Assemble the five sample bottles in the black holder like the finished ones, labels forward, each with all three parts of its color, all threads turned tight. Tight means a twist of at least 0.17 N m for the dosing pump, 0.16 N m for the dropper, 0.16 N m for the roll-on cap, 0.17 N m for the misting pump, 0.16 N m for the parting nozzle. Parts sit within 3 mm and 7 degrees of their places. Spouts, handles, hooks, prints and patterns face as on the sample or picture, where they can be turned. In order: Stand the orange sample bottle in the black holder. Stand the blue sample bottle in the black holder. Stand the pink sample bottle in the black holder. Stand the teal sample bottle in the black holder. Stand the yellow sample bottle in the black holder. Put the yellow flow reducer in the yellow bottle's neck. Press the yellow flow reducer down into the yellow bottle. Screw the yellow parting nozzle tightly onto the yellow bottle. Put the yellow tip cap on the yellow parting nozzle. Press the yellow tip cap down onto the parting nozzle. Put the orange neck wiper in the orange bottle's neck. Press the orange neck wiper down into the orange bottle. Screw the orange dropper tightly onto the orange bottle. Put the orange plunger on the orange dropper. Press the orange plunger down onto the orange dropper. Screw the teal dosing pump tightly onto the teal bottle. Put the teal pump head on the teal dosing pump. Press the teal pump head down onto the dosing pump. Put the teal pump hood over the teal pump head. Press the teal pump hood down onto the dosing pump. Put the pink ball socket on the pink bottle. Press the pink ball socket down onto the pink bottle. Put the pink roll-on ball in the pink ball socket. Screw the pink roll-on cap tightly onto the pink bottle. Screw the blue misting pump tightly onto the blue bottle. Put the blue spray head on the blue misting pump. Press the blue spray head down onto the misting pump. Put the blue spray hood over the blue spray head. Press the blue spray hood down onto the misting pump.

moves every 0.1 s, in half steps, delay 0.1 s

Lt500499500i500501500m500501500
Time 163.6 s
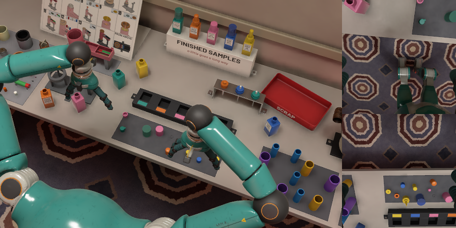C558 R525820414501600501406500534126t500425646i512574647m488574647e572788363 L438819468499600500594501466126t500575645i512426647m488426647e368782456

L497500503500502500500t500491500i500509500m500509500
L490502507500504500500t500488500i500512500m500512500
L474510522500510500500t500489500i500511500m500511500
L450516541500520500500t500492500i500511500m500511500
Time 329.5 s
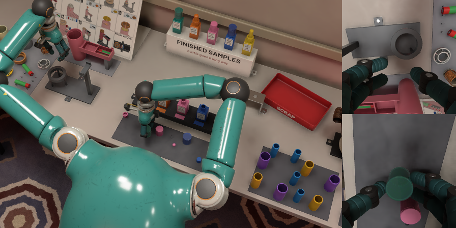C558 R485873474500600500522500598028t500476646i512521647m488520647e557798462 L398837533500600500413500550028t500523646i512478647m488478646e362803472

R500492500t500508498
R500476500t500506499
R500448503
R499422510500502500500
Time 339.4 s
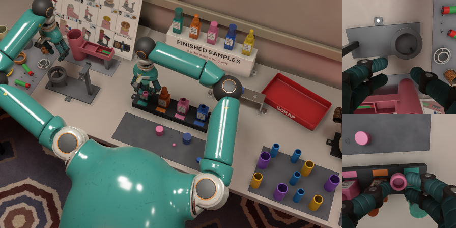C558 R492841497500600500403500523015t500483645i512516647m488514646e559797462 L398837533500600500413500550028t500523646i512478647m488478646e362803472

R616508511499420499500
R599530509499434499500
R579548506500450500500
R550544503500470500500
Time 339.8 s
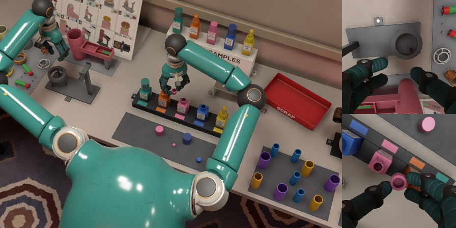C558 R514845498500600499404500470015t500483645i512516647m488514646e575804457 L398837533500600500413500550028t500523646i512478647m488478646e362803472

R523530502500486500500
R507516501
hold
hold
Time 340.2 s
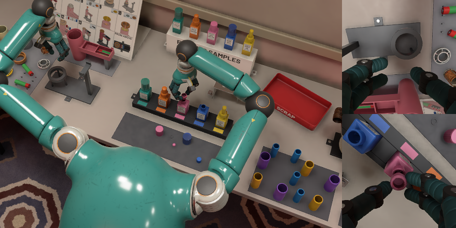C558 R520850499500600499408500461015t500483645i512516647m488514646e578807456 L398837533500600500413500550028t500523646i512478647m488478646e362803472

hold
R499502501
R499506501499500501500
R499510501
R499512501499500501500
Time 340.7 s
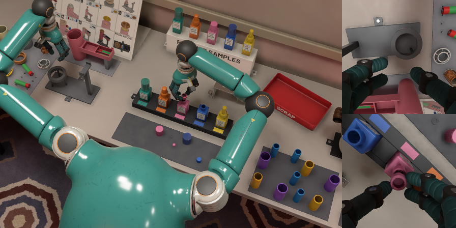C558 R519851499500600498408499461015t500483645i512516647m488514646e578808456 L398837533500600500413500550028t500523646i512478647m488478646e362803472

R499514499
R500516500
R500512500
R500508500
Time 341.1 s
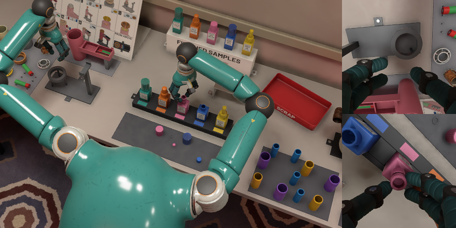C558 R519855499499600498408499461015t500483645i512516647m488514646e578810456 L398837533500600500413500550028t500523646i512478647m488478646e362803472

hold
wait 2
Rt500501500i500498500
R500498500t500499500i500499500
Rt500498500i500502500m500502500
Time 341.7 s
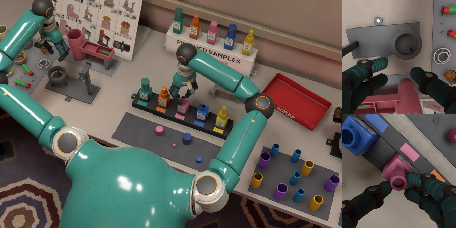C558 R519855499499600498408499461015t500483645i512516647m488514646e578810456 L398837533500600500413500550028t500523646i512478647m488478646e362803472

R500496500t500497500i500503500m500503500
R500490500t500496500i500504500m500505500e499490499
R500484500i500505500m500506500e497482497
R497480497501500499500t500497500m500505500e497484497
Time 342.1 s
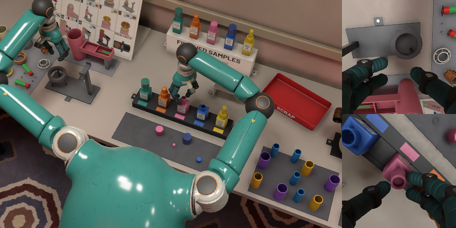C558 R519853499499600498408499461022t500479645i512519647m488517646e578808456 L398837533500600500413500550028t500523646i512478647m488478646e362803472

R493482493
R484490488504500493500
R477500481507500490500m500501500
R478502482505500491500
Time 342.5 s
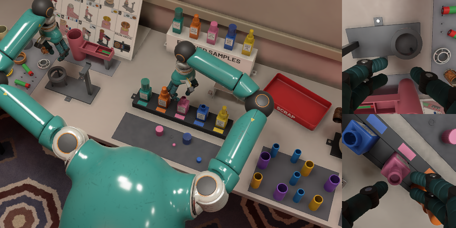C558 R516850497504600501408504461028t500477645i512522647m488521646e576805457 L398837533500600500413500550028t500523646i512478647m488478646e362803472

R486506489503500494500
R494512494
R499520499i500500499
R503524500
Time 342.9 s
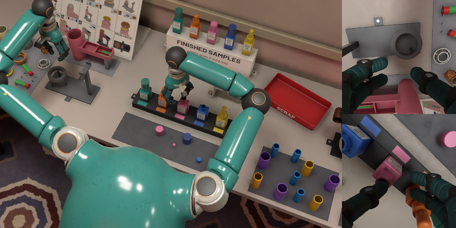C558 R514852495507600503408507461028t500477645i512522647m488522646e575806458 L398837533500600500413500550028t500523646i512478647m488478646e362803472

R503526500
R503532500t500498501
R501534499t500497502
R501534499t500496503
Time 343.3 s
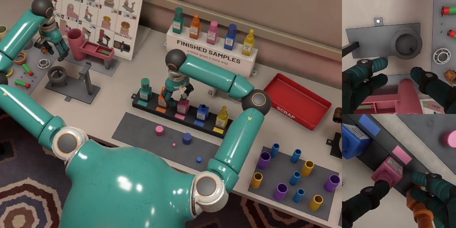C558 R515854495508600505408509462025t500480643i512522646m488522646e575807458 L398837532500600500413500550028t500523646i512478647m488478646e362803472

Rt500495504
Rt500494504
hold
Rt500493505
Rt500492505
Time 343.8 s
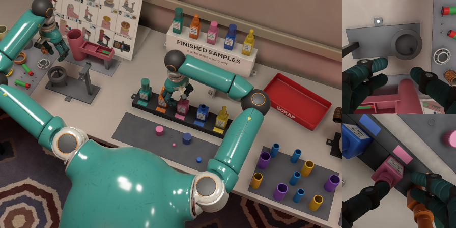C558 R515854495508600505408510462025t500480644i512522646m488522646e575806458 L398837532500600500413500550028t500523646i512478647m488478646e362803472

R503532500
R503522500t500491504
R503510500t500491504
R503484500t500490504
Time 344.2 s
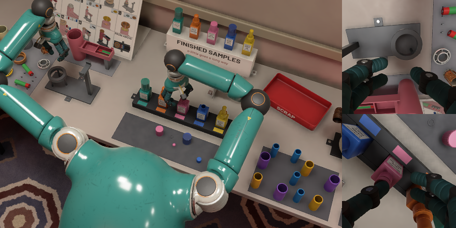C558 R514854495508600504408509461026t500479645i512522646m488522646e575806458 L398837533500600500413500550028t500523646i512478647m488478646e362803472

R504462501e501478493
R501464496499496504500
R500482486500492503500t500508498i500497500m500497500
R496510463499480501500t500512496i500499500m500499500
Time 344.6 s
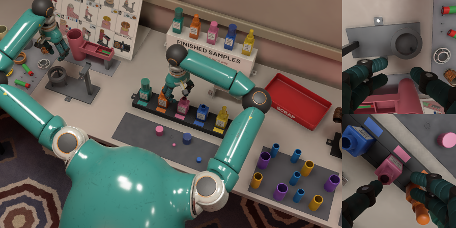C558 R515848493506600503410507457030t500474648i512521646m488521646e575803456 L398837533500600500413500550028t500523646i512478647m488478646e362803472

R491534437497466503500t500512496i500499500m500499500
R489562407497450506500t500505498
R487580389494440506500t500503499i500499500m500499500e541544486
R487584394494444506500
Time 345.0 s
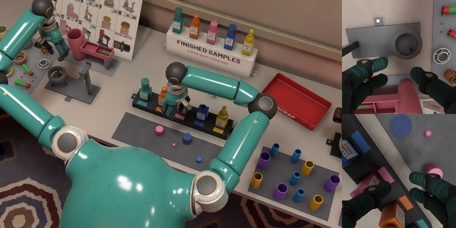C558 R512862472502600502432503426021t500482645i512521646m488520646e582810454 L398837533500600500413500550028t500523646i512478647m488478646e362803472

R489578413496454504500
R493556444496468502500t500499501i500498501m500498501
R496532472496484502500t500501500i500499500m500499500
R498514490499494501500i500499500m500499500
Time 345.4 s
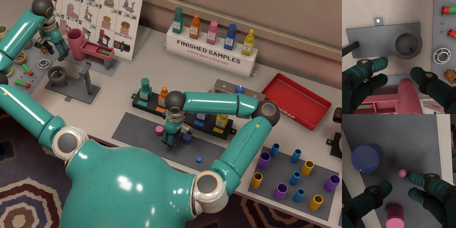C558 R510872462500600500448500415020t500482645i512519647m488519647e584818454 L398837533500600500413500550028t500523646i512478647m488478646e362803472

Rt500499500i500499500m500499500
Ri500499500
hold
R500500500
R500506500
